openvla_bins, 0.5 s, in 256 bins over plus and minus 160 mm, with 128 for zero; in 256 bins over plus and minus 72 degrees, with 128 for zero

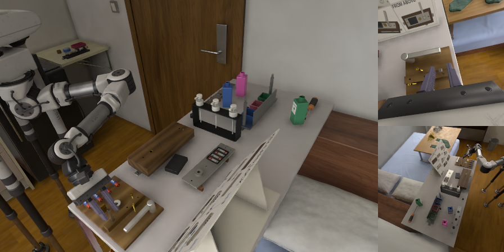R -236 255 732, 56 82 12, -61 51 -61, 28. Base. Camera 679, -7 -81 -59

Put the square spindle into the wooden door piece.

128 128 128 128 128 128 1 128 128 128
